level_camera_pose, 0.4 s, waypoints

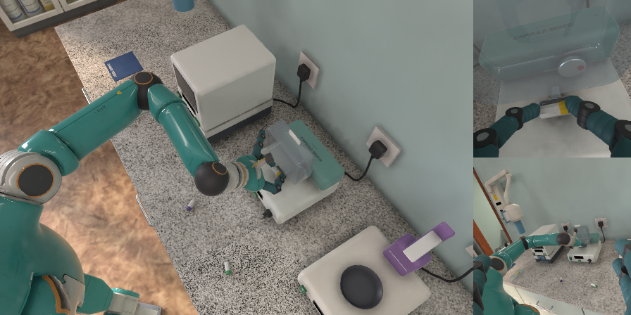R -281 456 -92, 44 7 89, 85 28 -44, 126, tips 0 -75 146, 12 74 147, -12 74 147. L 89 788 420, 65 63 42, 37 22 -90, 66, tips 0 22 144, 12 -102 129, -12 -19 146. Camera 911, -2 87 50, 100 2 0
R430614227544507589585528456126t500500500i500500500m500500500 L522697355565563542537522410066t500500500i500500500m500500500

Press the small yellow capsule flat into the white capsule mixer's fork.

R430614227544507589585527456126 L524699356566562542537522410051t500496498i500498499m500507498
